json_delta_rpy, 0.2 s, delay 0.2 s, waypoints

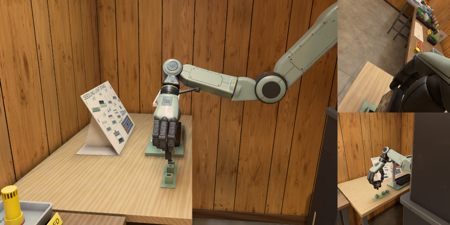R 5 572 152, 0 0 -100, -100 5 0, 55, tips 20 19 149, 27 93 150, 5 93 150, -16 87 145. Base. Camera -821 467 489, 95 13 -27, 14 -99 1

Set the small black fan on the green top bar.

{"arm": {"position": {"x": 29.3, "y": -5.5, "z": 56.4}, "rotation": {"roll": 0.0, "pitch": 1.1, "yaw": -17.0}, "grip": 0.35, "thumb": {"thumb_x": 0.7, "thumb_y": 11.6, "thumb_z": -1.1}, "index": {"index_x": -0.1, "index_y": -6.7, "index_z": -0.8}, "middle": {"middle_x": 0.1, "middle_y": -4.8, "middle_z": -0.9}, "ring": {"ring_x": 0.0, "ring_y": -0.1, "ring_z": 0.0}}}
